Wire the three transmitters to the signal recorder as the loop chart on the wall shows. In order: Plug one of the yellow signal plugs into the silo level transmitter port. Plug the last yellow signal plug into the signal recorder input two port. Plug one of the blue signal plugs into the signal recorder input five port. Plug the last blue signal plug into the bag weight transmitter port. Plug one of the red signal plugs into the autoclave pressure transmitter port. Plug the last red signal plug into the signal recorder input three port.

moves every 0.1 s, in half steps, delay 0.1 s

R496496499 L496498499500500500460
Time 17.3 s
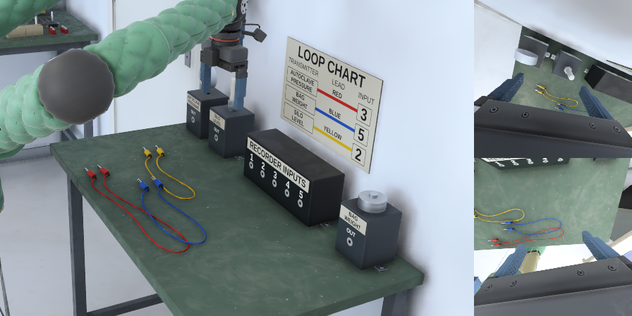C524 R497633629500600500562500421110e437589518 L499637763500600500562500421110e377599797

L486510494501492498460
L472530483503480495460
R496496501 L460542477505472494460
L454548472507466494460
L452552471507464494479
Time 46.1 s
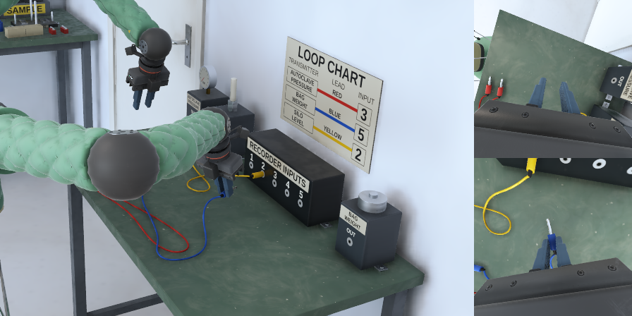C524 R507702647521594527577501436013e453622515 L440681738480594528581500558028e361584800

R583488442499538498500
R576496460498532501500e517524507
R562504483498524501500e532544515
R549508498499520498500e534510529
R543506504499518498500e531448547
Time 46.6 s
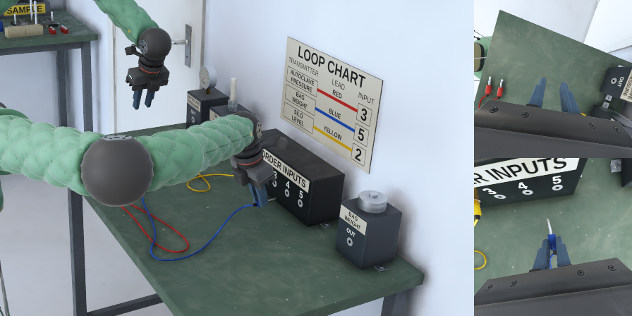C524 R526702637527594519556500417013e454624516 L440681738480594528581500558028e361584800

R534502511e530438552
R525502515502504499500e527462542
R517504509502502499500e522484531
R509500503
R504498501
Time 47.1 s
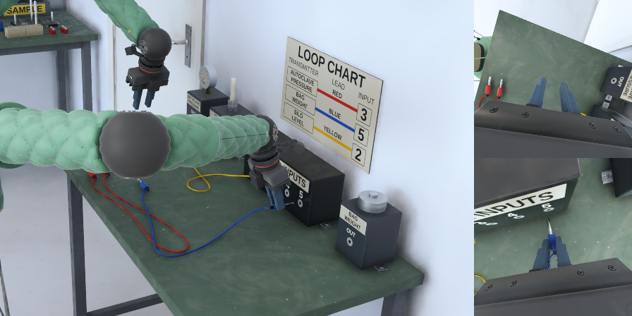C524 R536704639529594517549500413013e459615524 L440681738480594528581500558028e361583800

hold
hold
hold
hold
R503496497
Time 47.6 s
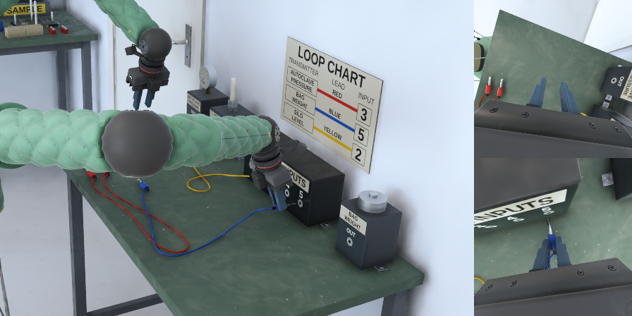C524 R537705639530594517549500413013e460615525 L440681738480594528581500558028e361583800

R510496497499500498500
R516496504
R520494511
R525494515
R525496515
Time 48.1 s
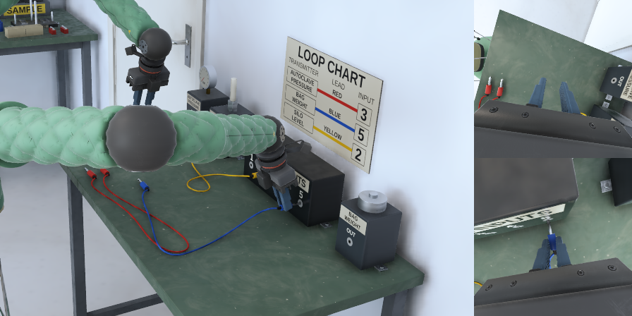C524 R541705640530594517549500413013e462612528 L440681738480594528581500558028e361583800

R525494515
R525494515
R522496512
R515496508
hold
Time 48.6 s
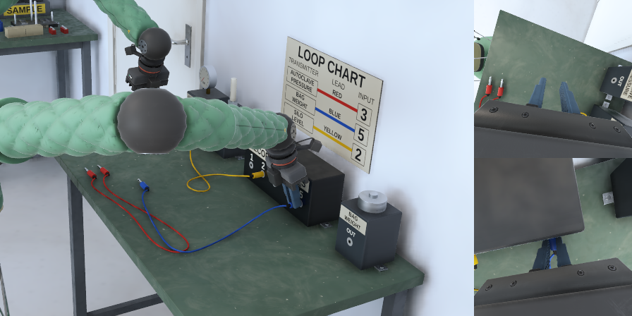C524 R546704643529594516549500413013e466608534 L440681738480594528581500558028e362584800

hold
R502496499
R495496497
R493496498
hold
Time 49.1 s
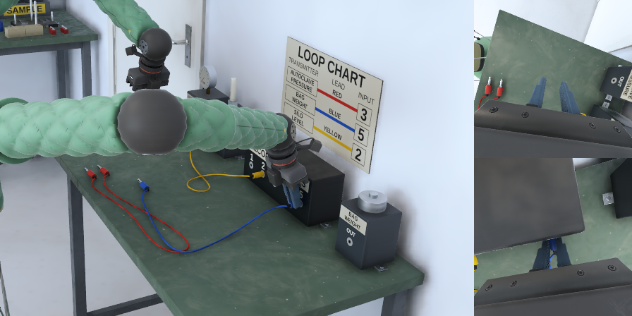C524 R546704643530594516549500413013e465609534 L441681738480594528581500558028e362584800

R494496500
hold
R494496500500500500515
hold
hold
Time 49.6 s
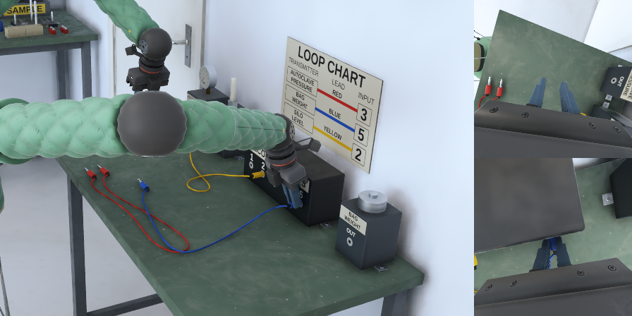C524 R546705643530594516549499413027e465609533 L440681738480594528581500558028e361583800

hold
R495492497
R494478495
R489462497500498500500
R471450502500494500500
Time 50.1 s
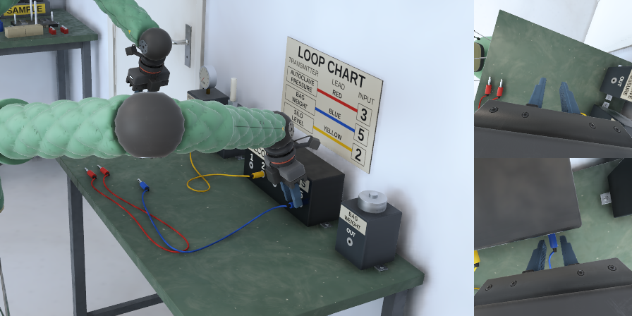C524 R545702643530594517549500413028e464609532 L440681738480594528581500558028e361583800

R454446508500488500500
R438462517500478500500
R430482525500468500500
R425494529500464500500
R425498529500464500500
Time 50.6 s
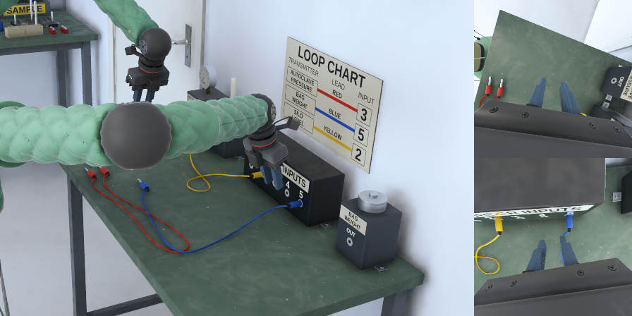C524 R531693647526594522565500424028e459612526 L440681738480594528581500558028e361583800

R421500530500464500500
R423500529500466500500
R421498530500464500500
R423496529500464500500
R425498527501466502500
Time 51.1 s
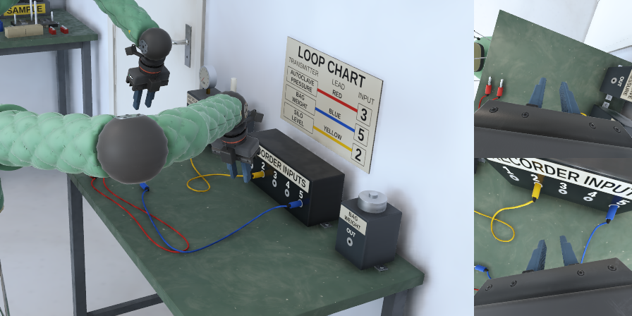C524 R510694655518594530587499451028e458616522 L440681738480594528581500558028e361583800

R423500527501464502500
R421500528500464500500
R425498527500464500500
R423498527500464500500
R423498527500464500500
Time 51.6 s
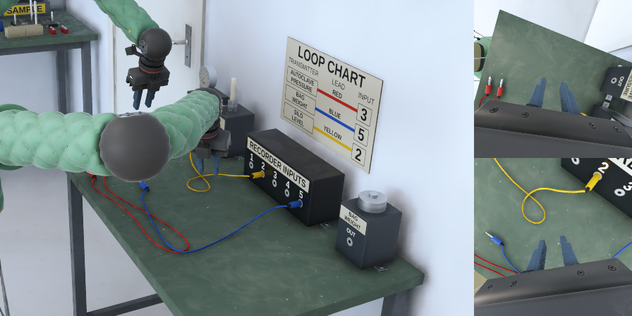C524 R488694664506594534599499486028e460615524 L440681738480594528581500558028e361583800

R421498528501464502500
R423498527501464502500
R422500526500464500500
R425500527500466500500
R425502527500466500500
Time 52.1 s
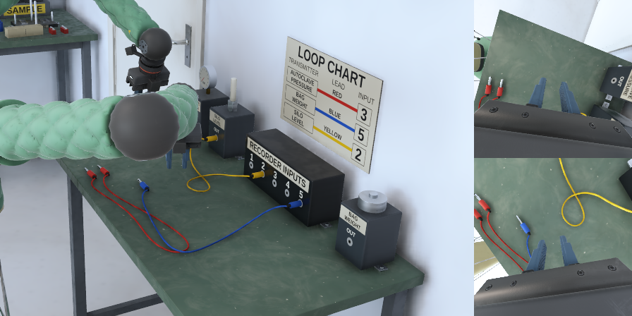C524 R469695671495594534599499517028e462609530 L440681738480594528581500558028e361583800

R426506524500464500500
R430518523500464500500
R437530521501466502500
R458532515501478502500
R479528506500490500500
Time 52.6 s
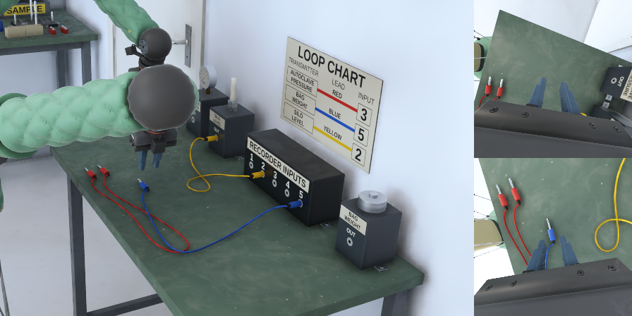C524 R451701677484594530588500547028e468601543 L440681738480594528581500558028e362583800

R490518501
R496508499
R498502499
hold
hold
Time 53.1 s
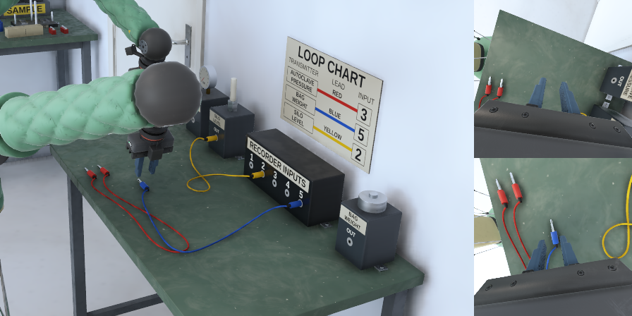C524 R449705678483594530587500550028e471601547 L440681738480594528581500558028e362583800

hold
R499518502500502500500
R497536505
R499542502500502500500
R498536501
R498524501
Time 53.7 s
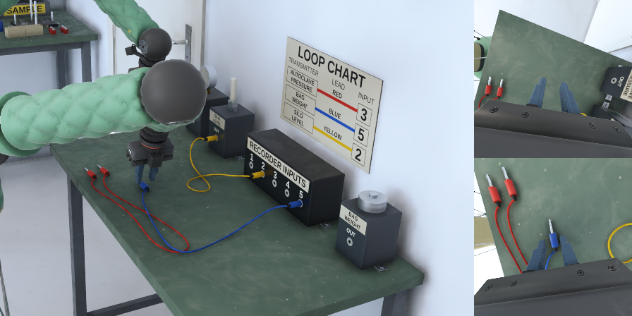C524 R449713678483594530588500548028e474601552 L440681738480594528581500558028e362583800

R498512501
R496502501
R496498499
hold
hold
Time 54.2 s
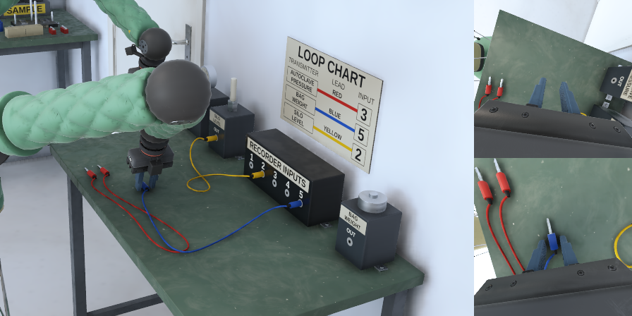C524 R449716678484594530588500548028e475602553 L440681738480594528581500558028e362583800

R498498501500500500472
hold
hold
hold
R498492499
